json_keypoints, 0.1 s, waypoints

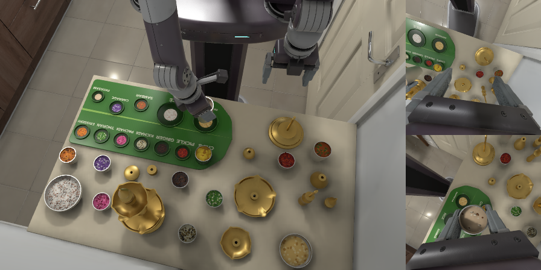R 346 -16 250, -17 29 -94, 86 50 0, 53. L 278 189 318, 0 0 -100, 0 100 0, 94. Base. Camera 754 23 1007, -40 -5 -92, -9 100 -1
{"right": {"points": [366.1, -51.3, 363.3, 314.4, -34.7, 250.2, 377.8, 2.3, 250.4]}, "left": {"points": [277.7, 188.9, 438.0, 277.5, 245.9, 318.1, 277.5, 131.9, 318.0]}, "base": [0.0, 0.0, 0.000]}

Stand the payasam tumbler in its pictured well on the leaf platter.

{"right": {"points": [366.6, -52.5, 323.1, 320.0, -32.3, 210.1, 373.1, -1.3, 210.4]}, "left": {"points": [278.0, 188.3, 398.2, 277.9, 245.4, 278.2, 277.9, 131.4, 278.1]}, "base": [-0.3, 0.3, 0.000]}
